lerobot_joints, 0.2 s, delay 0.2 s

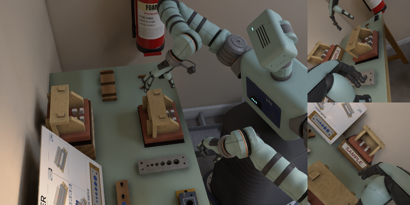R joints 117 84 -67 133 126 -120 135, 460 -209 1025, 1 2 -100, 94 -34 0, 81, tips 12 -11 103, 20 89 105, 6 90 105. L joints 98 77 -58 126 124 -70 25, 441 100 972, 0 0 -100, -36 93 0, 23, tips 12 -21 104, 20 -57 105, 6 -58 105. Torso joints 133. Base. Camera 920 587 1931, -33 -60 -73, -88 48 1
{"right_j1.pos": 117.4, "right_j2.pos": 84.3, "right_j3.pos": -66.8, "right_j4.pos": 133.3, "right_j5.pos": 125.6, "right_j6.pos": -120.1, "right_j7.pos": 135.1, "right_grip.pos": 100, "right_thumb_x.pos": 12.4, "right_thumb_y.pos": -10.5, "right_thumb_z.pos": 103.2, "right_index_x.pos": 20.2, "right_index_y.pos": 88.5, "right_index_z.pos": 104.5, "right_middle_x.pos": 5.8, "right_middle_y.pos": 89.8, "right_middle_z.pos": 105.5, "left_j1.pos": 97.9, "left_j2.pos": 77.1, "left_j3.pos": -57.6, "left_j4.pos": 126.5, "left_j5.pos": 123.6, "left_j6.pos": -70.5, "left_j7.pos": 25.3, "left_grip.pos": 29, "left_thumb_x.pos": 12.4, "left_thumb_y.pos": -21.5, "left_thumb_z.pos": 104.0, "left_index_x.pos": 20.2, "left_index_y.pos": -57.1, "left_index_z.pos": 105.2, "left_middle_x.pos": 5.7, "left_middle_y.pos": -57.5, "left_middle_z.pos": 105.2, "t1.pos": 132.7, "forward.pos": 0.0, "left.pos": 0.0, "turn_left.pos": 0.0}

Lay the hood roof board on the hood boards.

{"right_j1.pos": 123.6, "right_j2.pos": 93.9, "right_j3.pos": -64.1, "right_j4.pos": 134.3, "right_j5.pos": 137.5, "right_j6.pos": -123.9, "right_j7.pos": 130.1, "right_grip.pos": 100, "right_thumb_x.pos": 12.5, "right_thumb_y.pos": -10.9, "right_thumb_z.pos": 103.5, "right_index_x.pos": 20.2, "right_index_y.pos": 89.0, "right_index_z.pos": 104.6, "right_middle_x.pos": 5.8, "right_middle_y.pos": 90.0, "right_middle_z.pos": 105.5, "left_j1.pos": 97.8, "left_j2.pos": 77.0, "left_j3.pos": -57.6, "left_j4.pos": 126.3, "left_j5.pos": 123.6, "left_j6.pos": -70.5, "left_j7.pos": 25.1, "left_grip.pos": 29, "left_thumb_x.pos": 12.9, "left_thumb_y.pos": -20.9, "left_thumb_z.pos": 104.0, "left_index_x.pos": 20.2, "left_index_y.pos": -57.1, "left_index_z.pos": 105.2, "left_middle_x.pos": 5.7, "left_middle_y.pos": -57.6, "left_middle_z.pos": 105.2, "t1.pos": 132.6, "forward.pos": -0.1, "left.pos": 0.0, "turn_left.pos": 0.0}
